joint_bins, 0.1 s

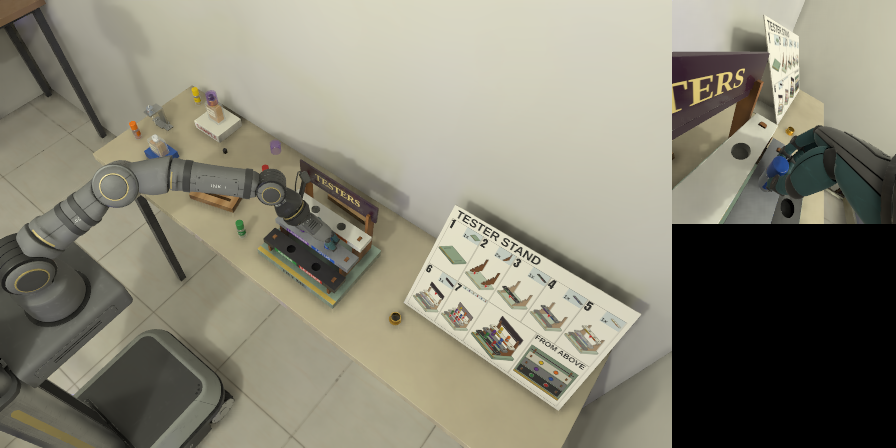R joints 12 62 -48 55 22 43 61, 562 -405 131, 30 1 -95, -9 -100 -4, 12, tips 12 27 105, 19 55 104, 3 50 100. Torso joints 583. Base. Camera 56 -833 1171, 44 35 -83, 62 -78 0

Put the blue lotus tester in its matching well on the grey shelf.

128 128 128 128 128 128 128 51 128 127 128 128 129 128 128 129 128 128 128 128 128
